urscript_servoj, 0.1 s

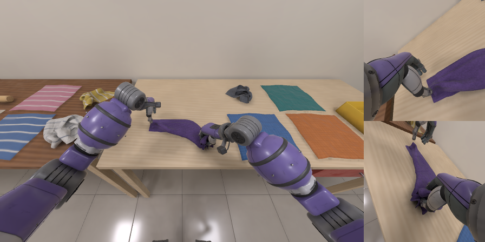R joints 46 36 -32 118 37 -73 9, 467 -110 815, 1 0 -100, 82 57 1, 3, tips 17 44 119, 21 61 123, 4 64 123, -12 65 122. L joints 64 26 -34 100 21 -84 35, 589 147 865, 1 0 -100, -100 0 -1, 50, tips 14 -14 124, 21 -79 125, 4 -79 126, -13 -80 121. Torso joints 412. Base. Head 0 48. Camera 172 0 1290, 67 0 -74, 0 -100 0
servoj([0.8043, 0.6242, -0.5617, 2.0593, 0.6383, -1.2692, 0.1541]) # right
rq_move(247) # right
set_thumb([0.017, 0.044, 0.119]) # right
set_index([0.021, 0.061, 0.123]) # right
set_middle([0.004, 0.064, 0.123]) # right
set_ring([-0.012, 0.065, 0.122]) # right
servoj([1.1248, 0.4556, -0.5925, 1.7426, 0.3697, -1.4741, 0.6082]) # left
rq_move(122) # left
set_thumb([0.014, -0.014, 0.124]) # left
set_index([0.021, -0.079, 0.125]) # left
set_middle([0.004, -0.079, 0.126]) # left
set_ring([-0.013, -0.080, 0.121]) # left
set_torso([0.412])
set_base([0.000, 0.000, 0.0000])
set_head([0.0018, 0.8372])

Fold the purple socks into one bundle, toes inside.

servoj([0.8088, 0.6188, -0.5666, 2.0458, 0.6369, -1.2704, 0.1504]) # right
rq_move(255) # right
set_thumb([0.018, 0.057, 0.113]) # right
set_index([0.020, 0.051, 0.120]) # right
set_middle([0.004, 0.059, 0.122]) # right
set_ring([-0.012, 0.062, 0.122]) # right
servoj([1.1262, 0.4547, -0.5928, 1.7399, 0.3699, -1.4733, 0.6074]) # left
rq_move(121) # left
set_thumb([0.015, -0.014, 0.124]) # left
set_middle([0.004, -0.080, 0.126]) # left
set_base([0.000, 0.000, -0.0001])
